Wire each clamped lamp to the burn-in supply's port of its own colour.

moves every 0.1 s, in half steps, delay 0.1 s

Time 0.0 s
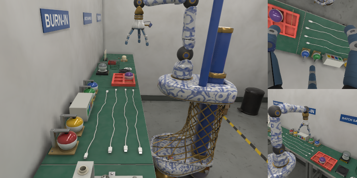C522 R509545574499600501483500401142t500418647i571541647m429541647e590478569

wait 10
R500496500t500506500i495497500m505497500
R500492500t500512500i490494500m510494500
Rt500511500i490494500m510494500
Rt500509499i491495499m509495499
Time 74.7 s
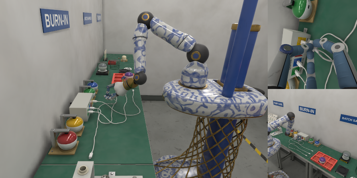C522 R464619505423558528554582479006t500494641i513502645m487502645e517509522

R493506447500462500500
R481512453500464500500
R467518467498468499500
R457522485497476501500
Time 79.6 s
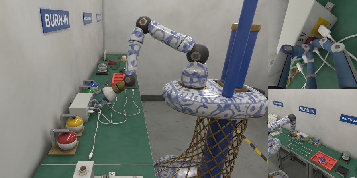C522 R446625492419559496559581501004t500496640i513501644m487502644e515515524

R500498500t500498500i501501500m499501500
R517488500t500497501i501501500m499501500
R536472500t500498500i501501500m499501500
R549444502
R554422503t500494503i500503501m499503501
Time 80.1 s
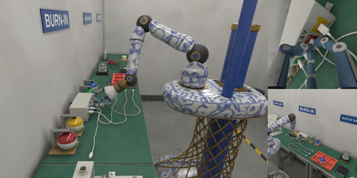C522 R448623492419558496558581501009t500494641i516503645m485503644e517512524

R542422502t500491504i501505501m499504501
R528434502t500488505i502506502m497505502
R516452501t500491503i503505501m497504501
R512468501t500494502i502503501m498503501
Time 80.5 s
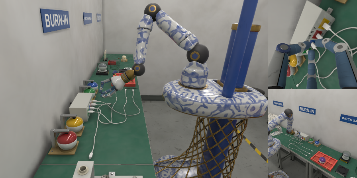C522 R458607492419558497558581501018t500485644i516507645m484507645e527497523

R506484499t500497501
hold
Rm500501500
hold
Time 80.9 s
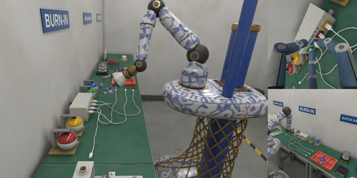C522 R460603492419558497558581501025t500479646i518510646m482510646e531493522

Rt500499500i501501500m499501500
Rt500491503i508505503m492505503
Rt500473506i525514506m475514506
Rt500454504i541524503m459524503
Rt500453498i544525497m456525497
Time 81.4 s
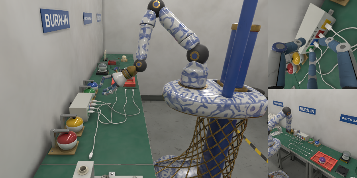C522 R460603492419558497558581501045t500469650i526515650m474515650e531493523

Rt500465494i531518494m469518494
Rt500482495
hold
hold
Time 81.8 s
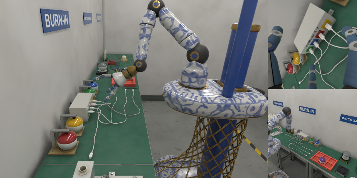C522 R460603492419558497558581501142t500421647i568539647m432539647e531493523

Rt500499500
Ri501501500m499501500
R500498500t500506500i497499500m503499500
R500494500t500512500i492496500m508495500
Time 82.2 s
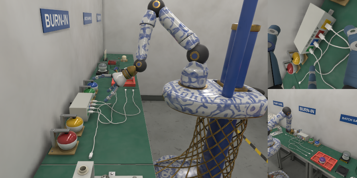C522 R460603492419558497558581501142t500418647i571541646m429541646e531493523

R500492500t500512500i489494500m511494500
Rt500510500i490494500m510494500
Rt500506500i490494500m510494500
Rt500505500i490494500m510494500
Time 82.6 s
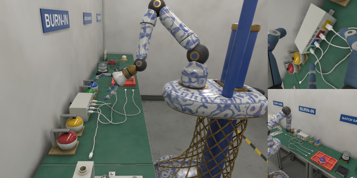C522 R460602492419558496558581501125t500430647i561536647m439535647e531492522

Rt500505500i490494500m510494500
Rt500506500i490494500m510494500
Rt500507500i490494500m510494500
Rt500508500i490494500m510494500
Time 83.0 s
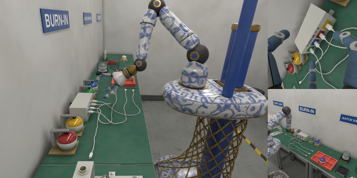C522 R460602492419558497558581501100t500438647i548528647m452528647e531492522

Rt500508500i490494496m510494496
R501500503t500509500i490494492m510494492
R500504510507498497500t500509499i490494488m510494488
R502512526515492493500t500509498i490494489m510494489
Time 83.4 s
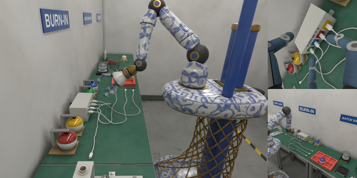C522 R460602493419558497558581501073t500448647i535521643m465520643e531492522

R505522545525486485500t500511493i490494493m510495493e508494506
R511532566534480479500t500512490i490495497m510495497e511496512
R519538586541474475500t500512488i495497499m505497499e515494517
R529540602546466468500t500511492i496497500m504497500e519494518
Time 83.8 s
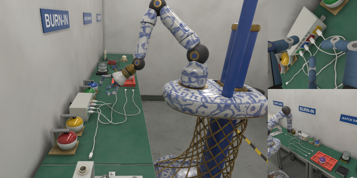C522 R461607502425566500565573521046t500462641i523514633m476514633e533491523

R542540616548460462500t500508496e524492519
R555536625545454458500t500506499i498499500m502499500e525490520
R572530632542448456500t500505500e527490521
R585522631534444453500t500502500e528490519
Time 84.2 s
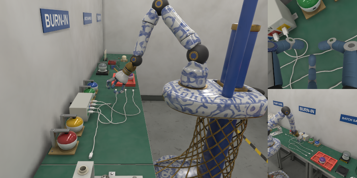C522 R470616526444582506568542561032t500473633i520511633m480511633e538490528

R598514626527442453500t500500498i496498498m504498498
R605502616519442455500t500502500i499500500m501500500e527490514
R608494604511444459500t500502499i498499499m502499499e525490510
R608486586503446463500t500505499i496498498m503498498e523492509
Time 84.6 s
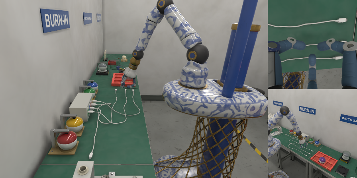C522 R489619550467594507547510587028t500475632i518510632m482510632e545488533

R603480573498450467500t500501501i502501501m498501501e522492508
R591478558494458474500t500500501m498501501e517494507
R575480542492466480500t500499501e513496506
R557482530493474485500e509496504
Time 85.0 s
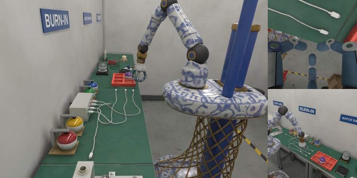C522 R514615569492600499509502600026t500478633i518510632m482510632e550486536

R538486516495484489500e504498501
R519494508e503500499
R506498502499498497500e498500499
hold
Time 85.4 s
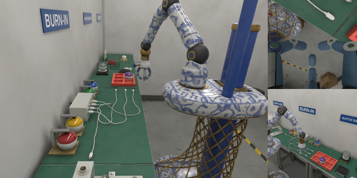C522 R524613573500600495496505600028t500478633i519511633m481511632e552486537

hold
hold
B502500500
B510499500
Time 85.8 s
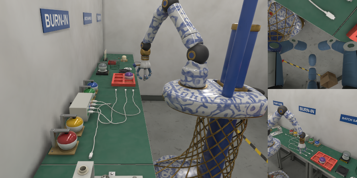C522 R524613573501600495496505600028t500478633i519511633m481511632e552486537

B520498500
B530498501
B536497501
B538497501
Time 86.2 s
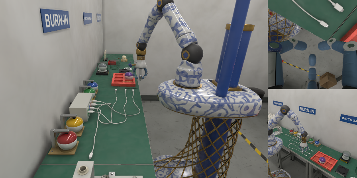C522 R514613573500600495495505600028t500478633i519511633m481511632e544486537

B534497500
B527498500
B517499500
hold
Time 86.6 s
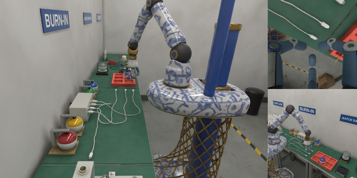C522 R500613574501600495495505600028t500478633i519511633m481511632e530486537

hold
hold
hold
hold
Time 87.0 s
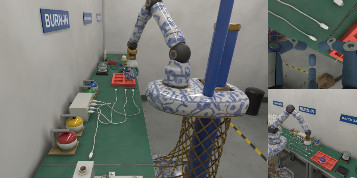C522 R500613574501600495495505600028t500478633i519511633m481511632e528486537

hold
R501516498
R502536497
R503556495
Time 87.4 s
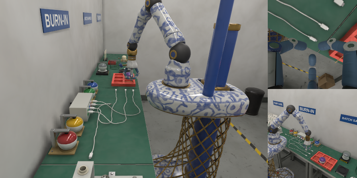C522 R500615574501600495495505600028t500478633i519511633m481511632e528486538

R506568495
R506562495
R505550496
R502536497
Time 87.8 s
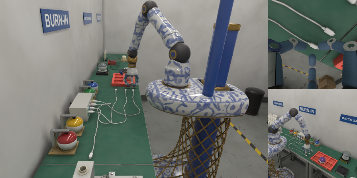C522 R501628573501600494495506600028t500478633i519511633m481511632e524494544

R501524498
R500512500
hold
hold
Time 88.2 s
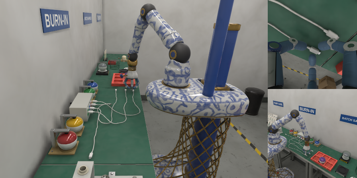C522 R501633572501600495495505600028t500478633i519511633m481511632e522498546

hold
R502500501
R506504502
R508506503502502501500
R507506505
R507506505
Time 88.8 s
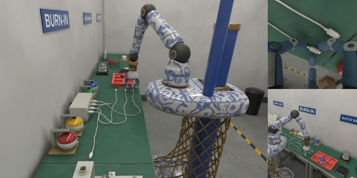C522 R502633573500600495496505600028t500478633i519511633m481511632e522498547

R509506504500502500500
R509506504
R508508503
R503510502
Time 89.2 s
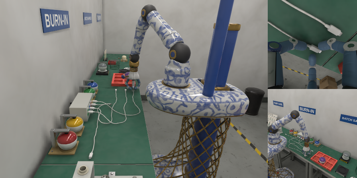C522 R504635574500600495497505600028t500478633i519511633m481511632e523499548

R500510500
R500510500
R500512500
R500512500
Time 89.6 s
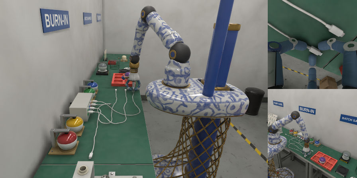C522 R504637574500600495497505600028t500478632i519511633m481511632e523501550

R500498500
hold
Rt500500501
Rt500500501
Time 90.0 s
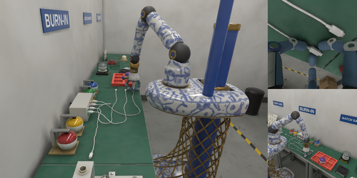C522 R504637574500600495497505600028t500478632i519511633m481511632e523501550

hold
hold
R499502502t500503501i497498500m502498501
R499504502t500505500i495497500m504498500
Rt500500499m504498500
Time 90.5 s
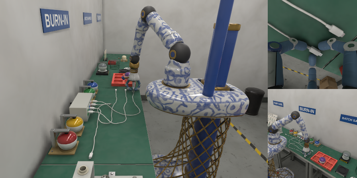C522 R504637574500600495497505600028t500478633i519511633m481511632e523501550

R501506503t500499500i495497500m505497500
Rt500499500i495497500m504497500
Rt500499501i498499500m502499500
Rt500503500i497499498m503499498
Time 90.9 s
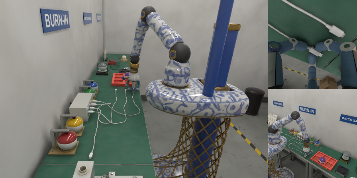C522 R504637574500600495497505600020t500478632i514508633m486508633e523501550

R500506500t500506498i495497496m506497496
Ri494497496
hold
hold
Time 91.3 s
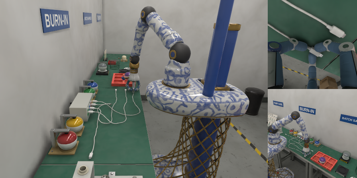C522 R504638574500600495497505600017t500479631i512507632m488507632e523501550

hold
hold
Rm505497497
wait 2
R499498504t500505499
R499494504
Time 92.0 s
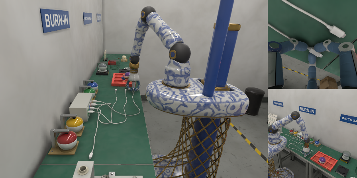C522 R504638574500600495497505600016t500479631i512506632m488507632e523501550

R501486503
R500478500t500504498i494497497m506497497
R500470500t500504498
R500466500
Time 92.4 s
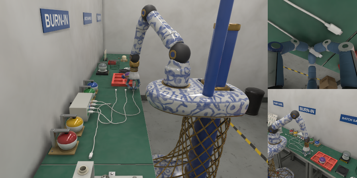C522 R504634574500600495497505600015t500481632i512506631m488506632e523499549

R500468500
R500474500t500505498m507497497
R500486500
hold
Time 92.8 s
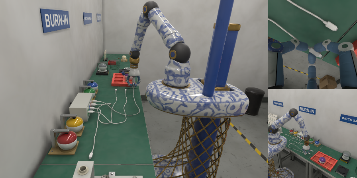C522 R504628574500600496497504600014t500481632i512506632m488506632e525494545

hold
R494492481498496499500
R488482458498490499500
R480472430498482499500
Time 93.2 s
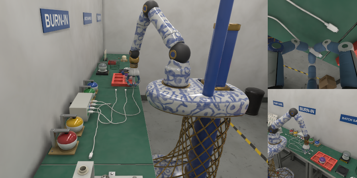C522 R503627571500600495495505600014t500482633i512506632m488506632e525493544

R474466414497478498500
R471466405496476495500
R470470402496474495500
R472478400493472495500
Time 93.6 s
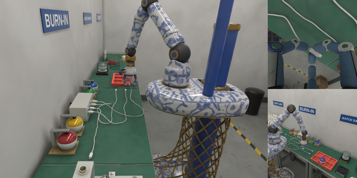C522 R499621555503600494481507598014t500482633i512506632m488506632e522486533

R470486399493470495500
R468494398493468495500
R469500396495468494500
R471502397495468494500
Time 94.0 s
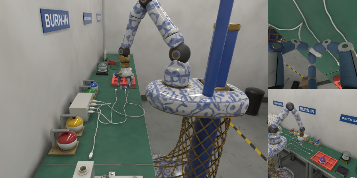C522 R491618531509599491458511590014t500482633i512506632m488506632e518483521

R469502396493466495500
R469500396493466495500e475506463
R468500398493468495500
R470502399493468495500
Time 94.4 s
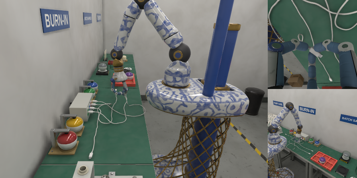C522 R485618509515598491438517576014t500482633i512506632m488506632e512483512

R470502399495468497500
R468502398495466497500
R469502396493466495500
R471502397493468495500
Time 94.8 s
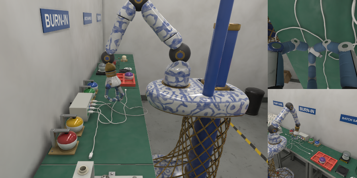C522 R478618487520598492422521558014t500482633i512506632m488506632e505486501

R470500399493468495500
R468502398493468495500
R470502399493468495500
R471502397495468497500
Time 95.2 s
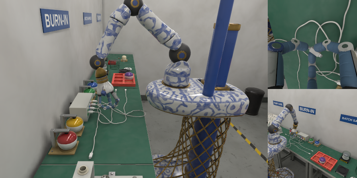C522 R473619468525597494412526540014t500482633i512506632m488506632e499492491

R468504398495466497500
R458512406493466495500e463560458
R449522419493468495500e460572463
R447532446495474497500
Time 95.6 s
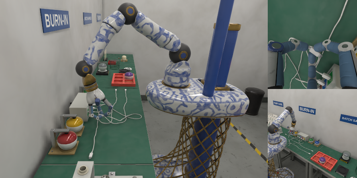C522 R464620444531595498406531513014t500482633i512506632m488506632e492502480

R453536473496482499500
R464530492497490501500
R476520500497494501500
R487510501
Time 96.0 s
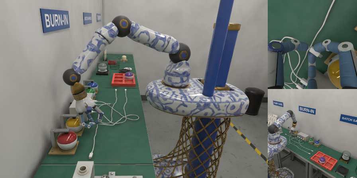C522 R455627439533594500406533500014t500482633i512506632m488506632e486516475

hold
hold
hold
R490498500502500501500
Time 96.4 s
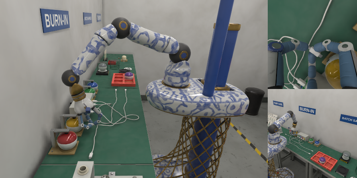C522 R454628439533595499405533500014t500482633i512506632m488506632e485518475

R481496499502498501500
R481498499
R486500500
R490500500
